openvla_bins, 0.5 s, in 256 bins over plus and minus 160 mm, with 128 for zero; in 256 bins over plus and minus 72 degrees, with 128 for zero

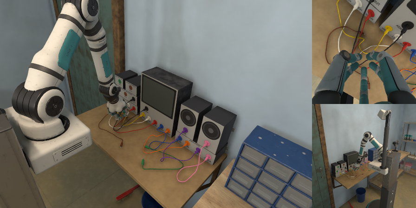R -211 60 1217, 11 55 82, 51 68 -53, 28, tips 0 -22 146, 21 -7 147, 13 18 147, -13 18 146, -21 -7 146. Base. Camera 853, 7 -83 -55

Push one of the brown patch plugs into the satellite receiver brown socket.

140 171 87 108 124 133 46 128 128 128 128 128 128 128 128 128 128 128 128 128 128 128 128 128 128
